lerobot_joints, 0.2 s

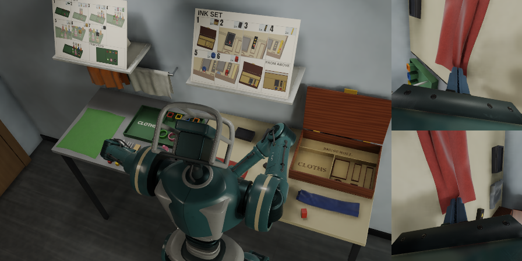R joints 87 -5 -132 119 35 -87 53, 342 2 23, 66 0 -75, 75 -1 66, 2. L joints 44 62 -100 139 -7 -77 6, 331 206 23, 67 -1 -74, -74 0 -67, 1. Torso joints 428. Base. Camera -568 -419 1512, 56 36 -75, 39 -91 -15
{"right_j1.pos": 87.2, "right_j2.pos": -4.8, "right_j3.pos": -132.2, "right_j4.pos": 118.8, "right_j5.pos": 34.8, "right_j6.pos": -87.2, "right_j7.pos": 53.1, "right_grip.pos": 2, "left_j1.pos": 43.6, "left_j2.pos": 61.9, "left_j3.pos": -99.6, "left_j4.pos": 139.1, "left_j5.pos": -6.9, "left_j6.pos": -77.1, "left_j7.pos": 6.1, "left_grip.pos": 1, "t1.pos": 428.1, "forward.pos": 0.0, "left.pos": 0.0, "turn_left.pos": 0.0}

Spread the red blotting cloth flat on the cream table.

{"right_j1.pos": 87.1, "right_j2.pos": -4.8, "right_j3.pos": -132.3, "right_j4.pos": 118.5, "right_j5.pos": 34.7, "right_j6.pos": -87.0, "right_j7.pos": 53.0, "right_grip.pos": 4, "left_j1.pos": 43.6, "left_j2.pos": 62.1, "left_j3.pos": -99.5, "left_j4.pos": 138.8, "left_j5.pos": -6.8, "left_j6.pos": -76.8, "left_j7.pos": 6.1, "left_grip.pos": 0, "t1.pos": 428.2, "forward.pos": 0.1, "left.pos": 0.0, "turn_left.pos": 0.0}
